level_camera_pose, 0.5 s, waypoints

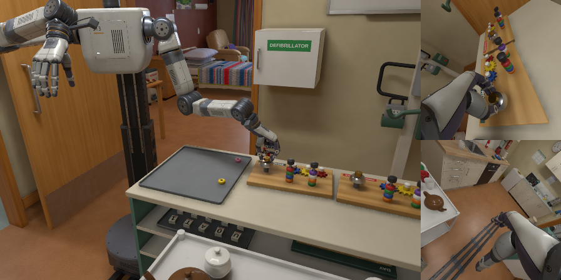R -430 192 868, 0 100 0, -4 0 -100, 96, tips 15 -12 123, 21 106 124, 4 106 125, -13 107 122, -28 104 102. L 220 550 1122, -1 100 -1, -100 -1 6, 27, tips 15 -26 124, 24 -68 125, 6 -68 125, -10 -40 65, -21 -39 59. Base. Camera 640, -1 39 92, 100 2 0
R393548467500600500496500400096t500500500i500500500m500500500r500500500l500500500 L555638530499600499400499506027t500500500i500500500m500500500r500500500l500500500 B500500500

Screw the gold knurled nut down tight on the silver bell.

L555638530500600500440500420027
